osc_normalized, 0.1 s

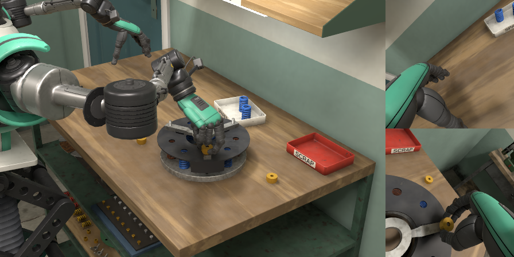R 427 -345 94, -2 -1 -100, 37 -93 0, 20, tips 15 30 124, 24 65 125, 6 64 124, -10 40 63, -21 40 57. L 485 154 149, 0 -1 -100, -100 0 0, 96, tips 15 12 123, 21 -106 124, 4 -106 125, -13 -107 122, -28 -104 102. Base. Camera -244 -1310 796, 48 73 -48, 84 -55 0

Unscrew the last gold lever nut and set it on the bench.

[0.000, 0.004, -0.002, 0.011, 0.004, 0.342, 0.90, 0.000, 0.013, -0.008, -0.003, -0.006, -0.002, 0.000, -0.006, -0.003, 0.000, 0.000, -0.010, 0.000, 0.000, 0.000, 0.000, 0.000, 0.000, 0.000, 0.000, 0.000, -1.00, 0.000, 0.000, 0.000, 0.000, 0.000, 0.000, 0.000, 0.000, 0.000, 0.000, 0.000, 0.000, 0.000, 0.000, 0.000, 0.000, 0.000, 0.000]
